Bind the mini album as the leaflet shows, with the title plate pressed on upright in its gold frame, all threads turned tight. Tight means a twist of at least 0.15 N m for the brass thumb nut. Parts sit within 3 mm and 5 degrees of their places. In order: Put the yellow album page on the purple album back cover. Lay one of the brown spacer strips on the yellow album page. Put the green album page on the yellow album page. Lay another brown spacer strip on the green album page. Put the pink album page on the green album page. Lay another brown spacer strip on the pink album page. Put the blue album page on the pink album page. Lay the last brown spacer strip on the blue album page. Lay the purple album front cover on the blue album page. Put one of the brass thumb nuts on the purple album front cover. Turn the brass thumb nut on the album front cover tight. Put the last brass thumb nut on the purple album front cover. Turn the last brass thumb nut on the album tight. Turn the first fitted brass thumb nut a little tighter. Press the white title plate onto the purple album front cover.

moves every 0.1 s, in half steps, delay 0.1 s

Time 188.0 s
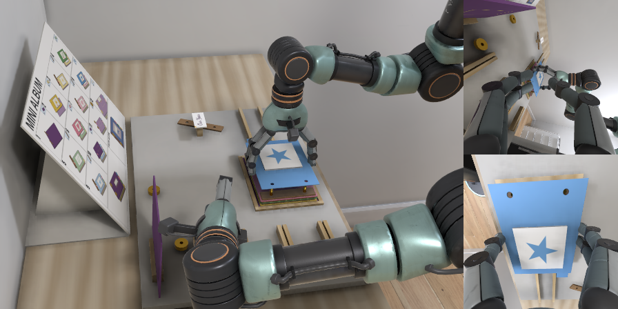C537 R532674480502600500401502483113t500434646i512564647m488564647e608628498 L500648419501530595518406529023t500521645i512480647m488480647e576608367

R501504497
R501504497503498501500
R502504499
R502510499
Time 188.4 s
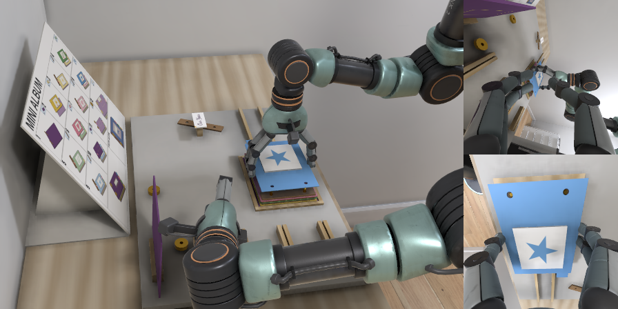C537 R532675479501600501402501482113t500434646i512564647m488564647e608628497 L500648419501530595518406529023t500521645i512480647m488480647e576608367

R503516501
R503518501
R502514499
R502508499
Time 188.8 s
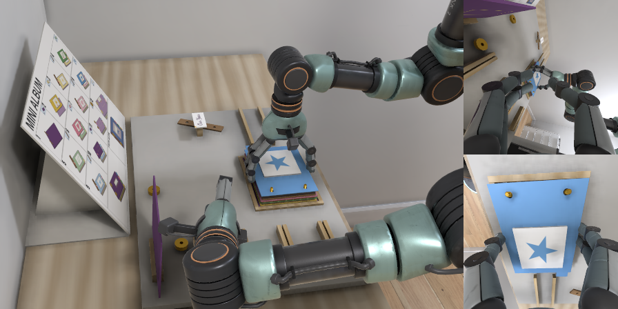C537 R532678480501600501402502482113t500434646i512564647m488564647e609628496 L500648419501530595518406529023t500521645i512480647m488480647e576608367

hold
L503498501
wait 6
R502496499
R502490499
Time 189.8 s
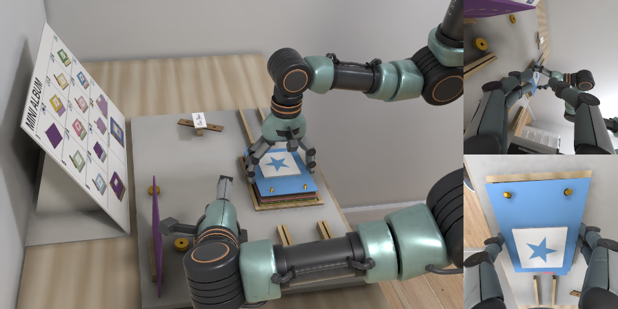C537 R532679479501600501402502482113t500434646i512563647m488564647e609628496 L500648419501530595518406529023t500521645i512480647m488480647e576608367

R502484499
R503478501
R502480499505502502500
R504484498510502502500
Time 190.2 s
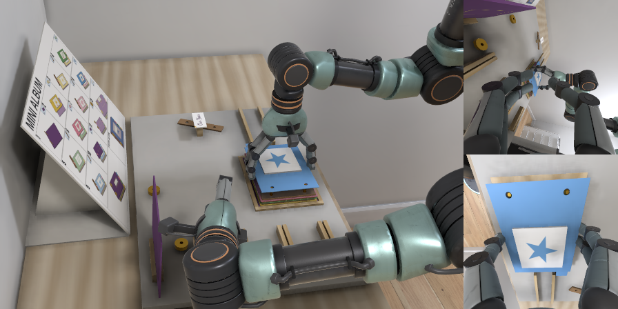C537 R532676480501600502402501482113t500434646i512563647m488564647e608628496 L500648419501530595518406529023t500521645i512480647m488480647e576608367

R503490496507500501500
R502494499
hold
hold
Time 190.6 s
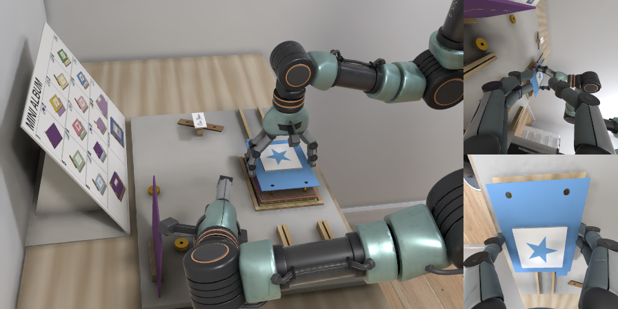C537 R532674479500600506402502482113t500434646i512563647m488564647e609629493 L500648419501530595518406529023t500521645i512480647m488480647e576608367

hold
R502498499
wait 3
R502500499
R502502499499500498500
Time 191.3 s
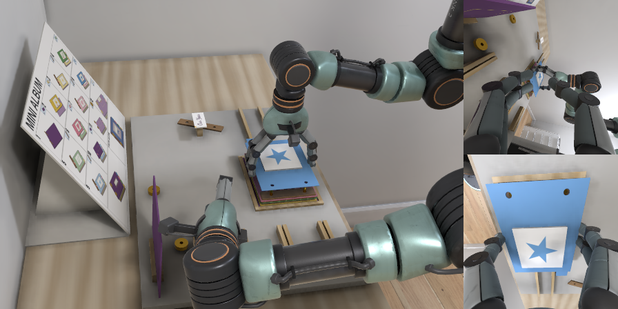C537 R532674479501600506402502482113t500434646i512563647m488564647e609629493 L500648419501530595518406529023t500521645i512480647m488480647e576608367

R502504499
R500506500
R502510499
R502514499
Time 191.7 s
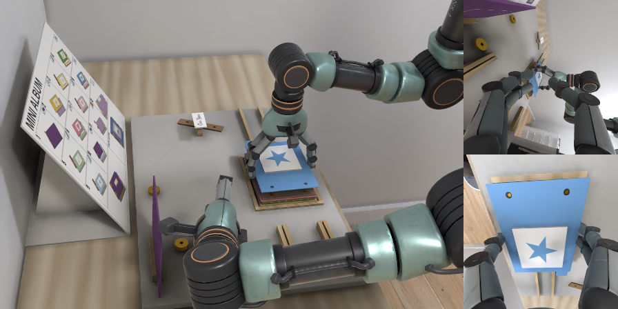C537 R532675479501600506402502482113t500434646i512563647m488564647e608629493 L500648419501530595518406529023t500521645i512480647m488480647e576608367

R502516499
R502516499
hold
hold
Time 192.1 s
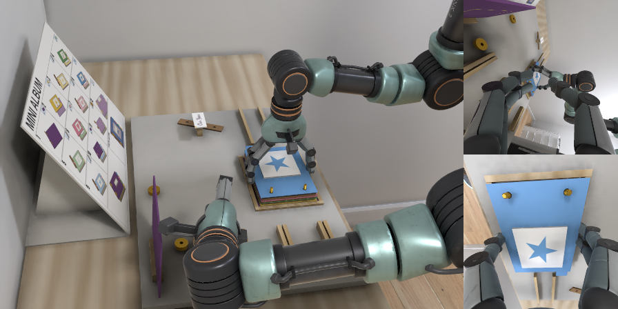C537 R532679479502600506402502482113t500434646i512563647m488564647e609629492 L500648419501530595518406529023t500521645i512480647m488480647e576608367

hold
Rt500512502i500490502m500491502
Rt500499500i500500501m500500501
Rt500499500i500502500m500502500
Rt500498500i500502500m500502500
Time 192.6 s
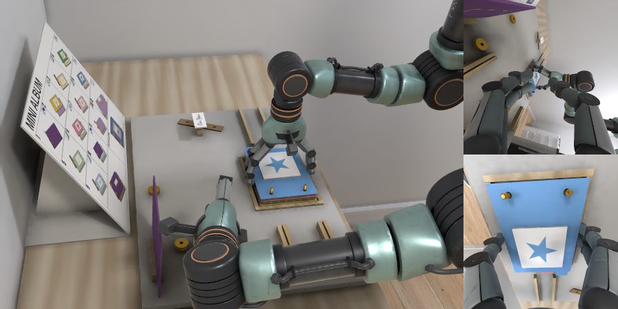C537 R532679479501600506402502482116t500432646i512565647m488565647e609629492 L500648419501530595518406529023t500521645i512480647m488480647e576608367

Rt500497500i500503500m500503500
Rt500496501i500506501m500507500
Rt500494500i500507500
Rm500504500
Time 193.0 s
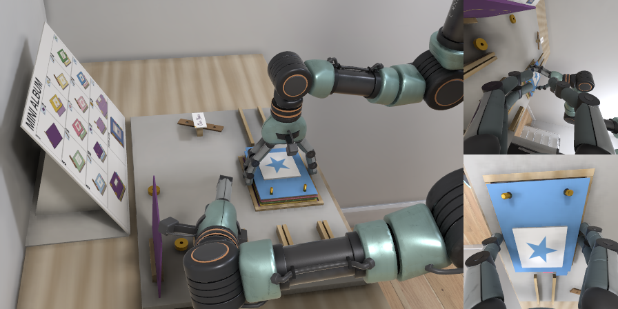C537 R532679479501600506402502482123t500429646i512569647m488569647e609629492 L500648419501530595518406529023t500521645i512480647m488480647e576608367

hold
Rm500501500
R502488499
R502470499t500501500
R503458501
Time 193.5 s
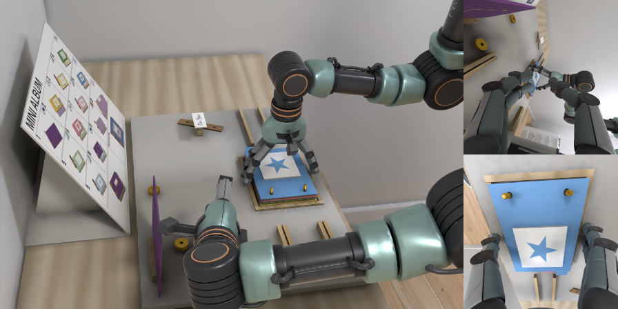C537 R532679479502600506402503482126t500424646i512574647m488574647e609629492 L500648419501530595518406529023t500521645i512480647m488480647e576608367

R503452501
R502464499
R502482499
hold
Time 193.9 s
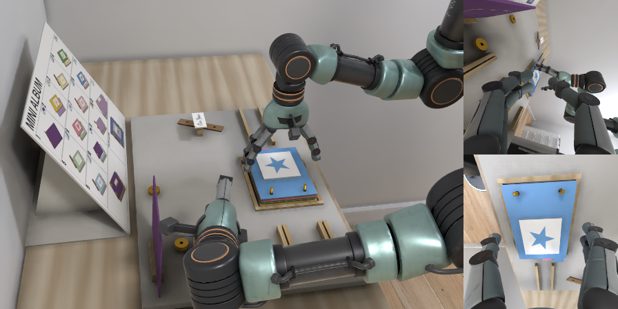C537 R532671479501600506402502482126t500425646i512574647m488574647e607629493 L500648419501530595518406529023t500521645i512480647m488480647e576608367

hold
hold
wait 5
R485498516500492500500t500507500i500493500m500492500 L497496493496502511500
R466496536499482498500t500512500i500488500m500488500 L489496481492504524500
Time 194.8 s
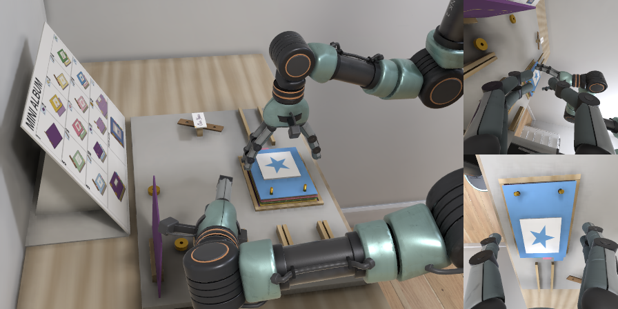C537 R532669479501600506402502482126t500425646i512574647m488574647e607629494 L500648419501530595518406529023t500521645i512480647m488480647e576608367

R444496558497468499500m500490499 L478492464483506539500
R426496576497456499500t500509499i500491499m500491499 L470486448476508552500
R420494583497452499500t500507499i500490499m500490499 L467482441473510555500
R418492587497450499500t500506500i500490500m500489500 L467480436472514556500
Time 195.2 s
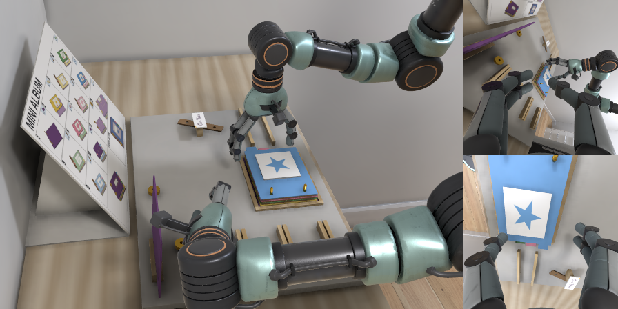C537 R521669491502600505408503461106t500438646i512561647m488561647e596625507 L495647411496540592543418538023t500521645i512480647m488480647e576608365

R421492585497450499500t500506500i500489500m500488500 L466482439471516554500
R420492583496448502500t500507500i500488498m500488498 L467486445471518554500
R420492583496448502500t500507500i500489495m500488494 L471494458470522552500
R420492583498450501500t500508500i500488489m500488488 L474498470469526551500
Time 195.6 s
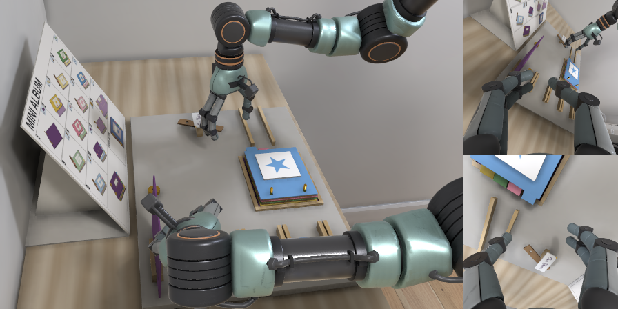C537 R502668510501600502430502429085t500445646i512548646m488547646e581616518 L487644398486555582577453544023t500521645i512480647m488480647e574606361

R425494579498454501500t500508499i500487486m500487486 L480506490471528545500
R432494571501458502500t500509496i500489489m500489490 L485514505473528540500
R443494561501464502500t500509492i500490494m500489495 L488514508476526534500
R457496545501472502500t500510488i500497498m500497498 L490508503482520527500
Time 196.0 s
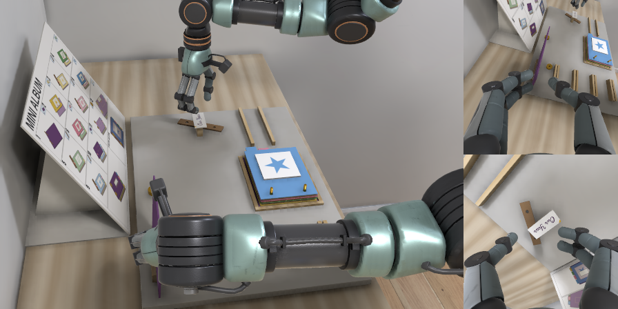C537 R485667528501600500459500409059t500455644i512531633m488531632e564605518 L481646395481567572594493532024t500521645i512480647m488480647e572604362

R476496527501482502500t500512487i500495499m500495499 L495502498488512517500
R493496508t500510491
Rt500508496
Rt500506499m500499500 L506498499500500500500
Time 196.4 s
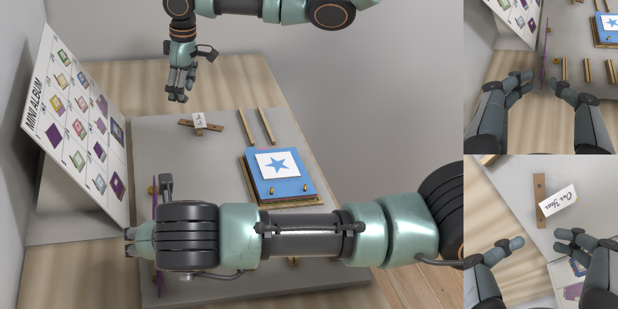C537 R478667535500600499472500404039t500469630i512526631m488525631e556599516 L479648395478570568597508522024t500521645i512480647m488480647e571604364

Rt500495504i500498500m500498500 L504498500
Rt500502500i500499500m500499500
Rm500501500
Rm500501500
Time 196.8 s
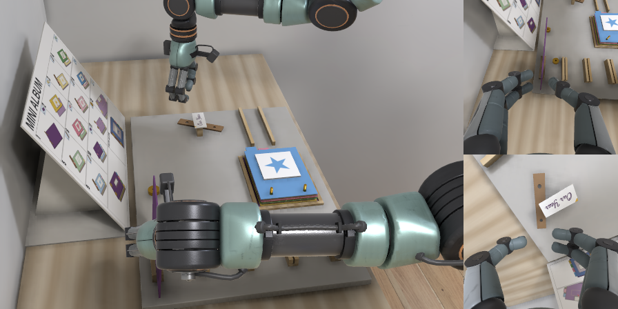C537 R478667535500600500472500404036t500470632i512524631m488523631e556599516 L479648396479570568597508522024t500521645i512480647m488480647e571604364

R505496496
hold
hold
hold
